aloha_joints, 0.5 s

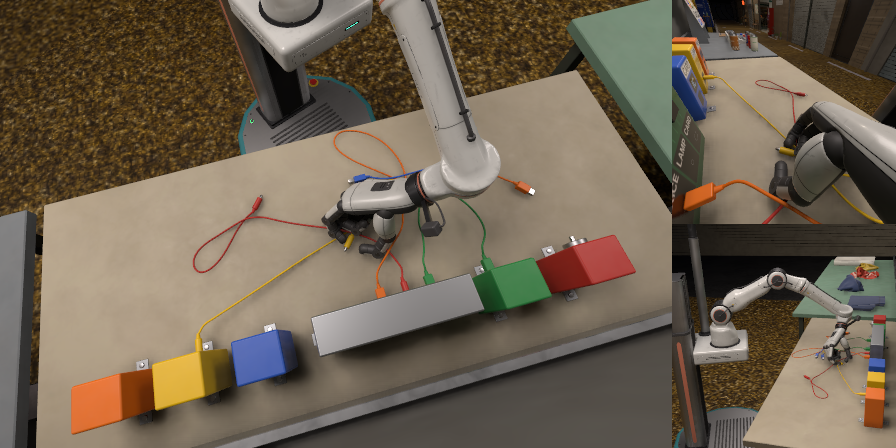R joints 6 55 71 -72 97 146, 670 -265 819, 22 -45 -86, -90 -44 0, 14, tips 25 41 155, 24 92 157, 8 61 105, -14 57 94, -30 56 84. Torso joints 479. Base. Camera 815 -380 1510, -29 16 -94, 60 80 -4
[0.110, 0.953, 1.240, -1.250, 1.685, 2.542, 0.10, 0.025, 0.041, 0.155, 0.024, 0.092, 0.157, 0.008, 0.061, 0.105, -0.014, 0.057, 0.094, -0.030, 0.056, 0.084, 0.479, 0.000, 0.000, 0.000]

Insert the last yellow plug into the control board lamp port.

[0.103, 0.947, 1.256, -1.244, 1.682, 2.554, 0.10, 0.024, 0.041, 0.155, 0.024, 0.091, 0.157, 0.008, 0.062, 0.105, -0.014, 0.057, 0.094, -0.030, 0.056, 0.084, 0.479, 0.000, 0.000, 0.000]
